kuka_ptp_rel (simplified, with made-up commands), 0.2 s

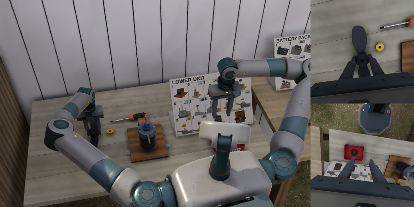R joints 112 45 -88 125 -67 95 -93, 458 -195 1106, 0 0 -100, 9 100 0, 54. L joints 101 40 -119 73 -75 71 21, 718 369 889, 0 0 -100, -13 -99 0, 46. Torso joints 684. Camera -557 356 2287, 69 -17 -70, -27 -96 -3

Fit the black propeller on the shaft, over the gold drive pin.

R: PTP_REL {A1 -0.05, A2 -0.01, A3 -0.03, A4 -0.04, A5 -0.05, A6 -0.01, A7 -0.04}
L: PTP_REL {A1 3.85, A2 0.34, A3 0.51, A4 3.85, A5 0.86, A6 2.68, A7 -3.93}
L: GRIP(35.5)
